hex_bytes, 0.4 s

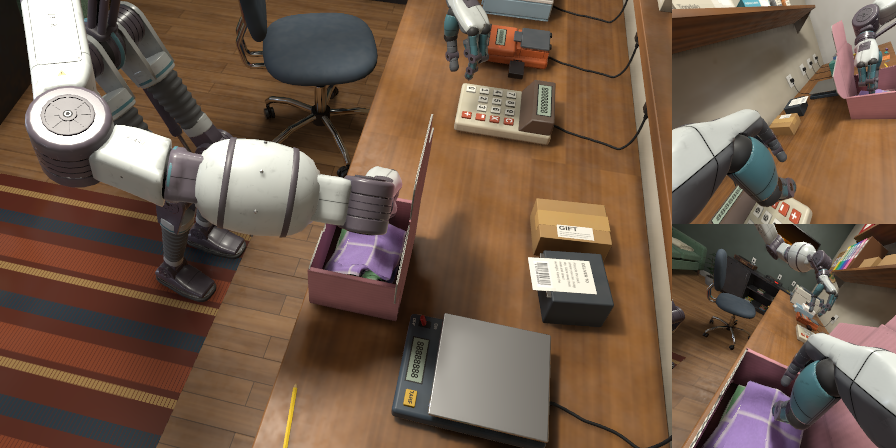R 80 890 805, 3 98 18, 39 -18 90, 15, tips 21 33 153, 23 83 155, 8 55 93. L 285 803 1179, 1 97 -23, -51 20 84, 17, tips 21 -32 153, 23 -84 155, 9 -54 93. Base. Camera 1743, 0 75 66, 100 0 0

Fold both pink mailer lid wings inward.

8018097CD7FC7F4800DE0800800800800800800800800800800800800800800800DB8800800800800800800800800800800800800
